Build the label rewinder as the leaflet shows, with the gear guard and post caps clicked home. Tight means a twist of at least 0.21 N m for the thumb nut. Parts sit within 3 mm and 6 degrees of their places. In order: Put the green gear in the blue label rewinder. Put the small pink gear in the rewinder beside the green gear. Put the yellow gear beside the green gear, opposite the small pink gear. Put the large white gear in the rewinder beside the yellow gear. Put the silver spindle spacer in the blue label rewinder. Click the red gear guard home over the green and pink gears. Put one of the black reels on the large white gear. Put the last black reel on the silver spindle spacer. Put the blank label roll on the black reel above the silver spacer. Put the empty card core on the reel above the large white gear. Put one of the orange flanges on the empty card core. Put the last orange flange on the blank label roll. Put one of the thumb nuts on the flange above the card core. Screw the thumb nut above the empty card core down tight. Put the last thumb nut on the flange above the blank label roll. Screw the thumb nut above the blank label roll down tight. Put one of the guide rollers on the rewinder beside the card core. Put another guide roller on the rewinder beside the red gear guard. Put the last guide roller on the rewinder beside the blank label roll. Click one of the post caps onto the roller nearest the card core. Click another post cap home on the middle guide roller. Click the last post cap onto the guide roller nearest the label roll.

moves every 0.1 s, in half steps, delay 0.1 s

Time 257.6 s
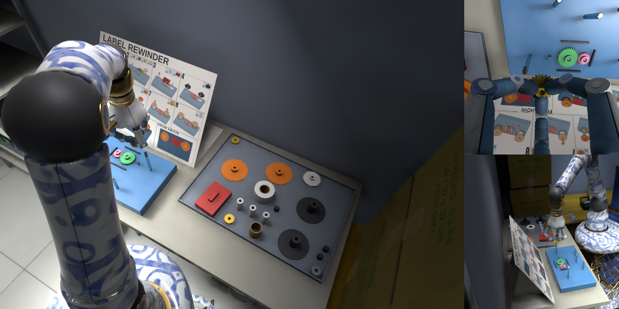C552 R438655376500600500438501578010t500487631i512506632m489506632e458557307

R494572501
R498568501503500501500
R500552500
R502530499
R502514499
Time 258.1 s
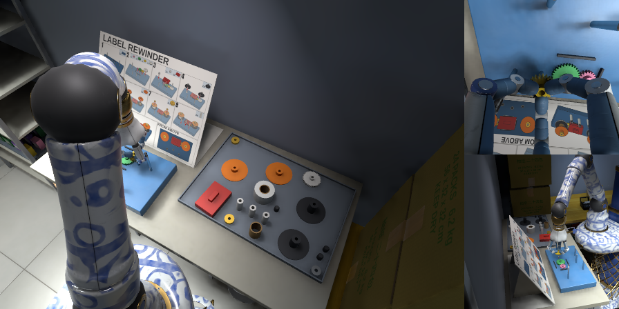C552 R437671376500600500436500577010t500487631i512506632m489506632e459561315

hold
hold
hold
R500500500
R498502501
R497506499
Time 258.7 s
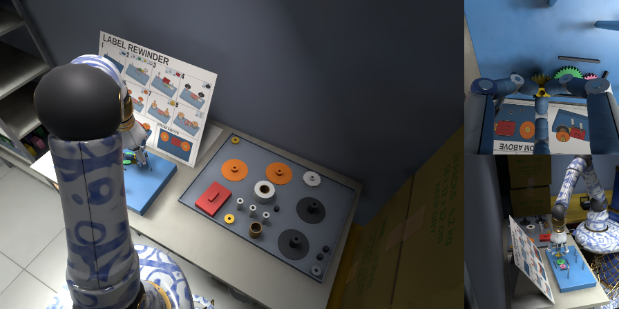C552 R437673376500600500437500577010t500487631i512506632m489506632e459561315

R498510501
R500510500
R500510500
R499512498
R500512500
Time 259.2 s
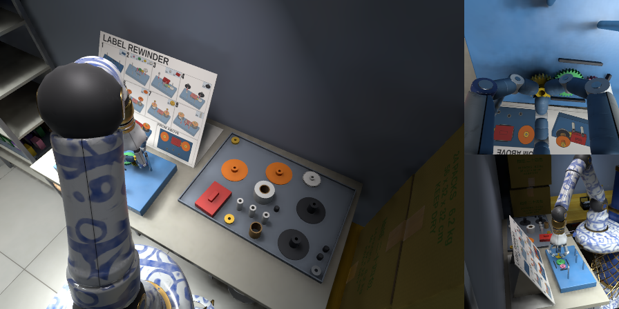C552 R436675376500600500437500577010t500487631i512506632m489506632e458562317

R500512500
R500510500
R500512500
R501512502
R500508500
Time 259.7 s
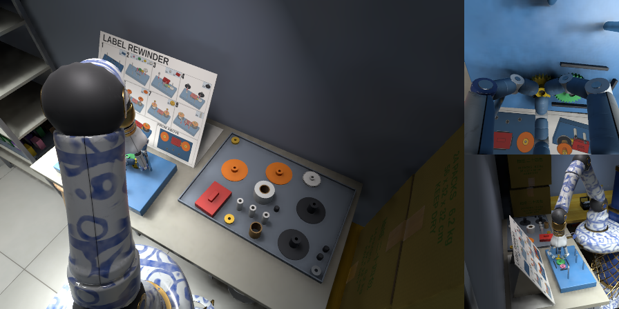C552 R437679376500600500437500577010t500487632i512506632m489506632e458563318

R500504500
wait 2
R500500500t500505496i491496494m509496494
R500498500t500501500i499500500m501500500
Rt500499500i501500500m499500500
Rt500498500i502501500m499501500
Rt500498499m498501499
Rt500497500i502501500m498501500
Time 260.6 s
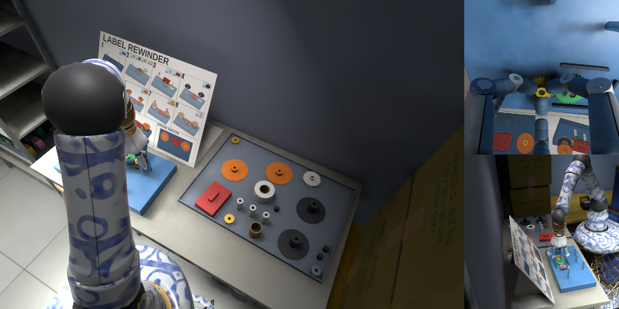C552 R437678376500600500437500577015t500484632i513507632m487507632e458563318

Rt500496500i503502500m496502500
Rt500497500i503502500
Rt500498500
R500498500
R500490500t500499501
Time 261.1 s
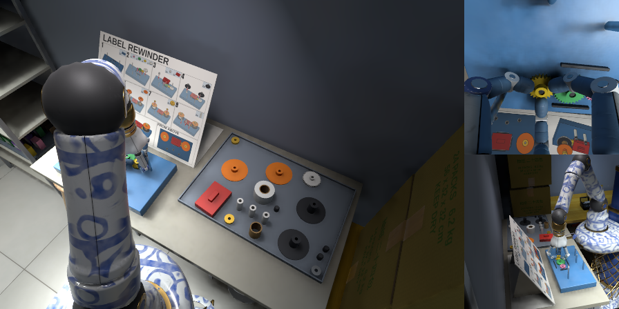C552 R437678376500600500437500577022t500481632i516509632m483509632e458563318

R500476500m499501501
R500448500i501501501
R500424500
R501416497
R508420499498498501500t500498500i502501500m498501500
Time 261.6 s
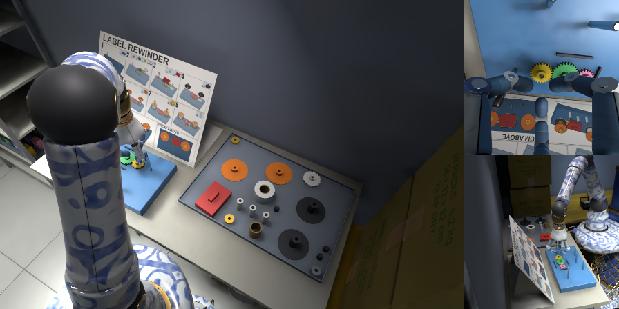C552 R437664376500600501436499577024t500480633i517510633m482510633e458558310

R534432498498496501500
R565446498498492501500
R590464496500486500500
R602476494499484498500
R609488496499482498500
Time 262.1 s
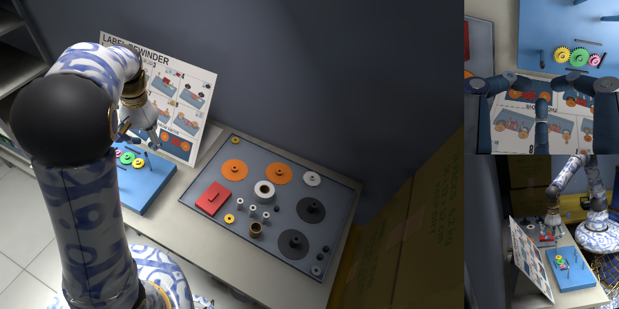C552 R454651375500600500430499571028t500478633i519511633m481511633e462555301

R611494495499480498500
R611498495499480498500
R609498496500480500500
R609500496500480500500
R611500495499480498500
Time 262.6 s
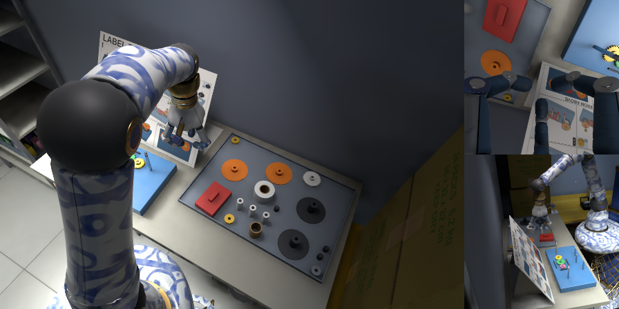C552 R483650375499600500418499557028t500478633i519511633m481511633e470556301

R611500493499478498500
R611500493499478498500
R611502493501478497500
R609502494501478497500
R609504496499478498500
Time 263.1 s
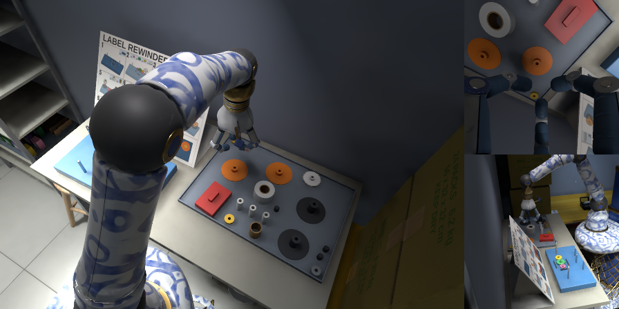C552 R513650373500600500408500539028t500478633i519511633m481511633e480560304

R609508496499480498500
R609514494502480499500
R609518494502480499500
R607524495499480498500
R605530495499482498500
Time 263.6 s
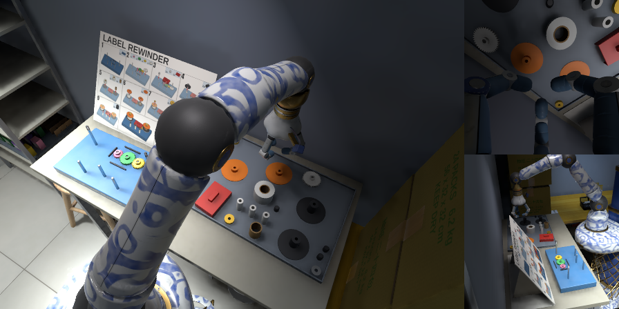C552 R542654372499600499402499521028t500478633i519511633m481511633e496569309

R601540495501484497500
R596550495501484497500
R584566498501486497500
R571576497501490497500
R548578499502494499500
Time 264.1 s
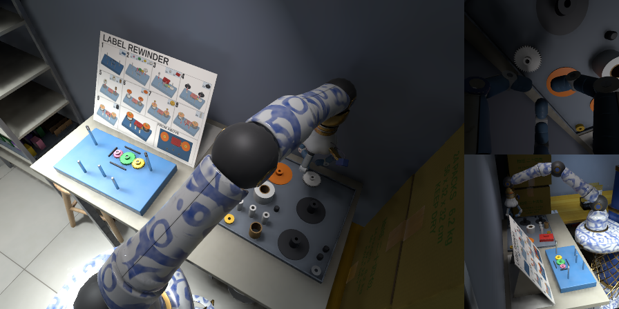C552 R565669371499600499400499508028t500478633i519511633m481511633e512585314

R527570501502496499500
R512552501
R504532500
R500516500
hold
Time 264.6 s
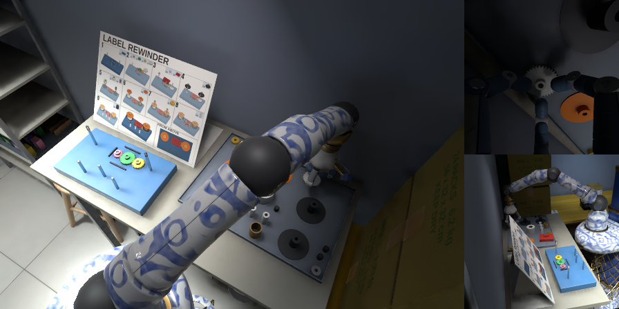C552 R569681371499600500400499506028t500478633i519511633m481511633e516592316

hold
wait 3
R499502503
R500504504
R500508504
R499508503
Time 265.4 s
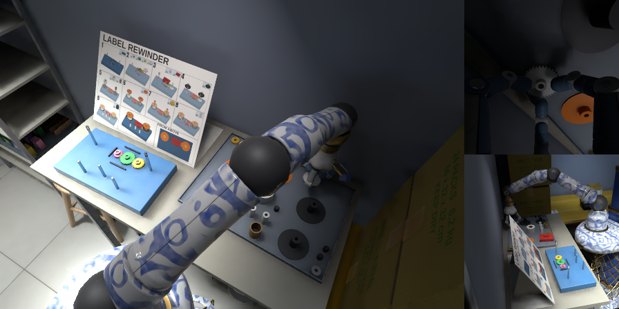C552 R569682372500600500400500506028t500478633i519511633m481511633e516593316

R500510500
R499510498t500504500i497499500m503499500
R499512498t500506500i495498500m505497500
R500510500
Rt500504500i496497500m505497500
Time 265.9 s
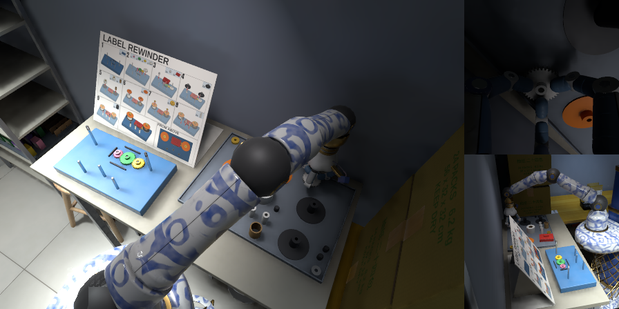C552 R569685372500600500400500506021t500482633i516510633m484509633e517594316

Rt500504500i496497500m505497500
Rt500504500i496497500m505497500
R500500500t500504500i495497500m505497500
Rt500502498i496498497m504498497
Rt500506494i490494491m510494491
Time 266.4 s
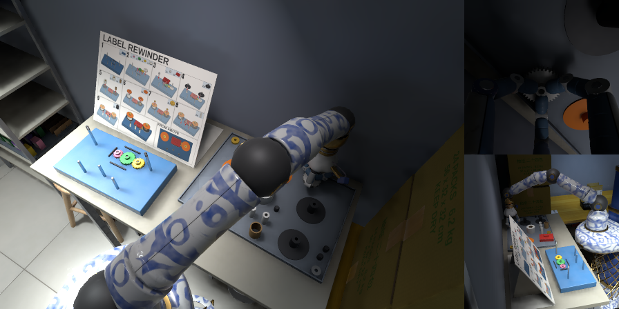C552 R569685372500600500400500506012t500486634i512507634m488507634e517594317

Rt500511491i484491486m516491486
Rt500512491i484491486m517490486
Rt500509495i489493491m512493491
Rt500508495i489493492
R500498500
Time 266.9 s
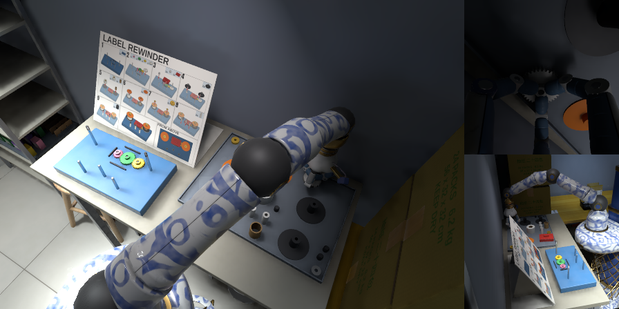C552 R569685372500600500400500506010t500486632i511506632m489506632e517594317

R498486501
R498470501
R489446500
R479424498500502500500
R458412499500506500500i488493491
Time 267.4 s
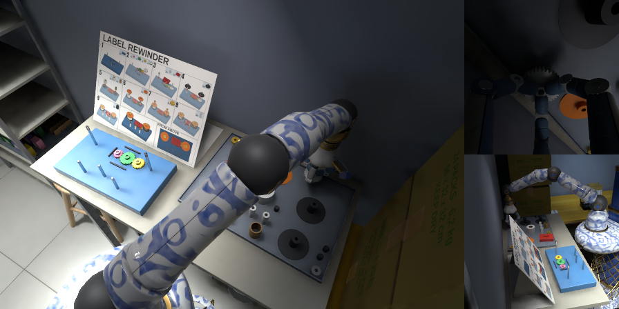C552 R567675372500600501400500506010t500486632i511506632m489506632e513588315

R439414501498508501500
R422426502498510501500t500510493i487492489m513492489
R410438500498512501500t500511492i485491487m515491487
R402452500501514502500t500512492i485490487m516491487
R395464500501514502500
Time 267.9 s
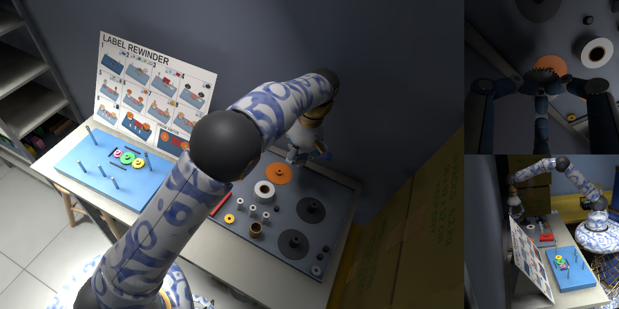C552 R546657372501600501401501516010t500486632i511506632m489506632e499571309

R391474500499516503500
R391480500499516503500
R389486501499518503500
R386490500498518501500
R387494502498518501500
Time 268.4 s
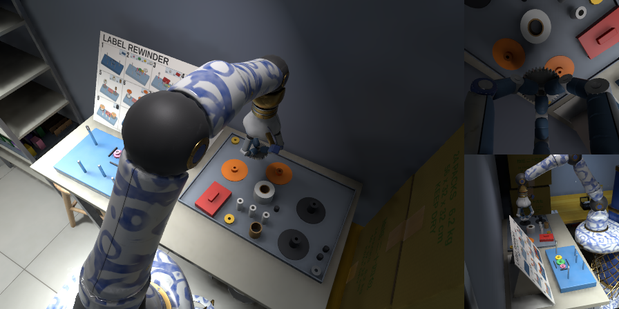C552 R517652371501600500405501531010t500486632i511506632m489506632e482560304

R389498501499518503500
R389500501499518503500
R389500501499518503500
R389500501501518502500
R389498501501516502500
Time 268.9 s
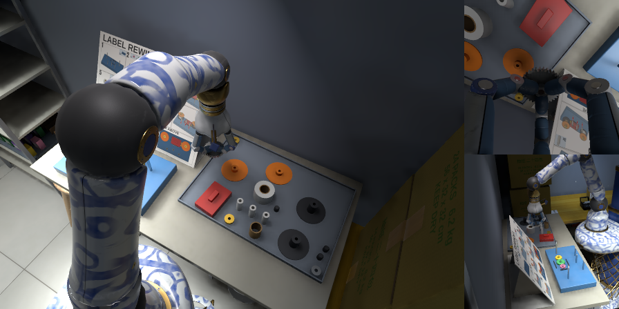C552 R488652371501600500411500546010t500486632i511506632m489506632e470555299

R389498501499516503500
R389500501499516503500
R389500501500516500500
R393502499500514500500
R405506502499512503500
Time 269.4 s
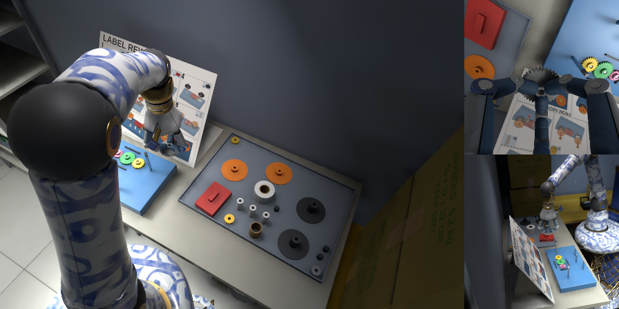C552 R459652371501600500419501559010t500486632i511506632m489506632e462554298

R425510503499508503500
R450512500501506502500
R473512499t500510493i487490488m513491489
R489508500t500508495i489492491m510492492
hold
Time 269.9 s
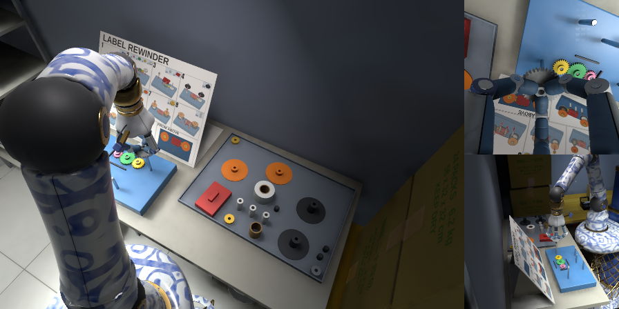C552 R447654371500600500422500562010t500486632i511506632m489506632e460554300

hold
Ri490492491
hold
R500502500
R501504502
R501508502
R500510500
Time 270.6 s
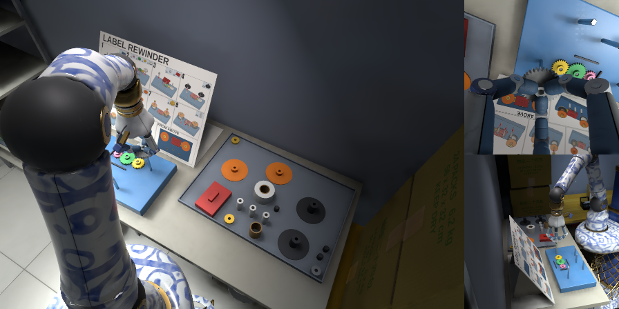C552 R447655372500600500422500562010t500486632i511506632m489506632e460555301

R500510500
R500510500
R500512500
R500510500
R500506500
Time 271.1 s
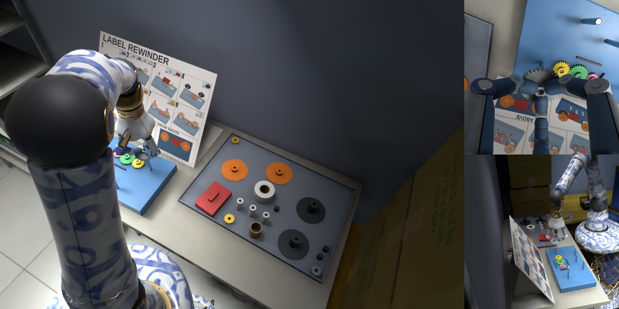C552 R447658371500600500422500562010t500486632i511506632m489506632e460555302

hold
hold
hold
R500504500
R500512500
R500522500
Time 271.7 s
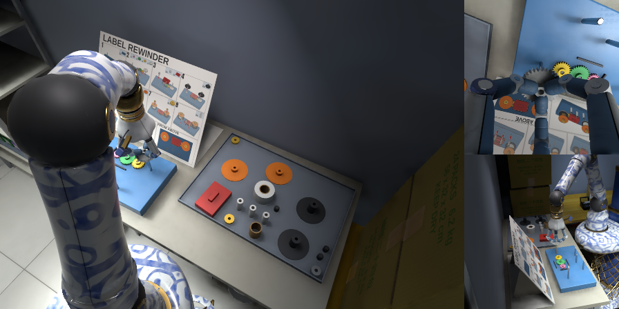C552 R447660371500600500422500562010t500486632i511506632m489506632e460555303

R500532500e511508519
R500540500
R500542500
R500544500
R500544500
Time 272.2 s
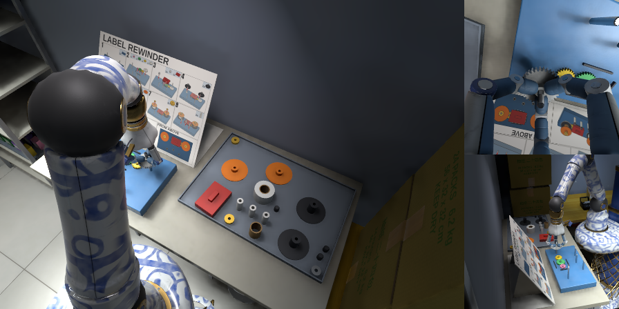C552 R446669371500600500422500562010t500486632i511506632m489506632e462558309

R500540500t500509494i489491491m511492491
R500534500t500510493i488490489m513491490
R500526500t500509494i490492491m510493492
R502516499
R502508499
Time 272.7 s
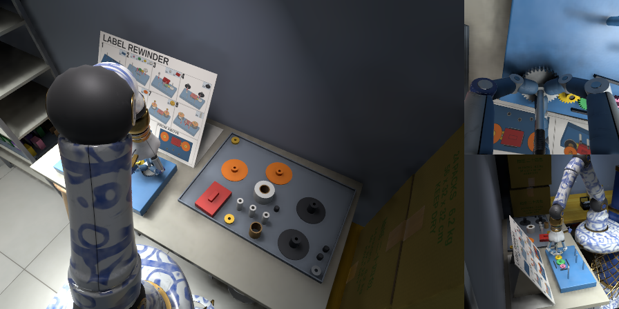C552 R446678372500600500422500562010t500486632i511506632m489506632e463560314

hold
Rt500510494i489491491m512492491
Rt500511493i487490489m513491490
R500502500t500509494i489492491m511493491
R500500500t500503498i496497497m504497497
R500498500t500499500i501500500m499500500
Ri501501500m499501500
Rt500498500i502501500m498501500
Rt500498500i502501500m498501500
Rt500495500i504502500m496502500
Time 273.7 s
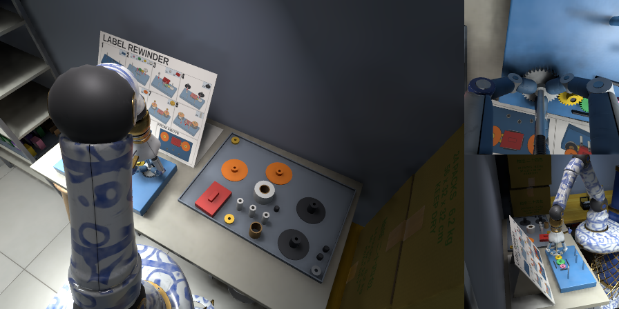C552 R446678372500600500422500562015t500483632i513507632m487507632e463560314

Rt500496500i503502500m497502500
Rt500498500i503502500m497502500
hold
R500498500m499501500
R500488500
R500474500
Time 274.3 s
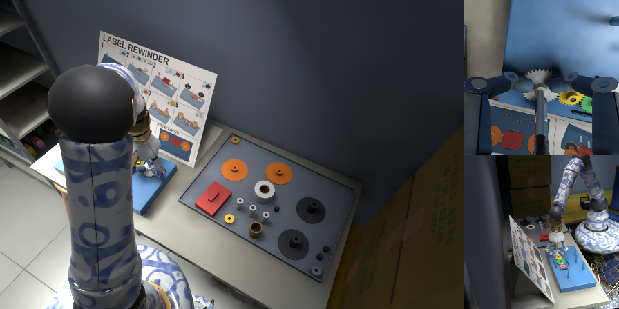C552 R446678372500600500422500562023t500480632i517509632m483509632e463560313

R500450500
R499428498
R501422497
R505428496t500497500i502502500m497502500
R521444489498504501500t500494500i505504500m495504500
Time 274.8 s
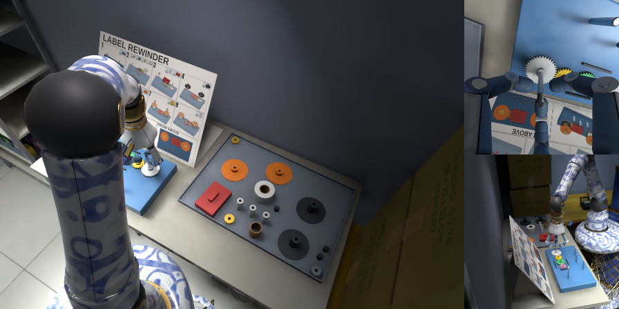C552 R447662371500600501422500562023t500480632i517510632m483510632e461555303

R543458474498508501500m495503500
R567474458498512501500
R584484448500514500500
R591492443499516498500
R592496442499518498500
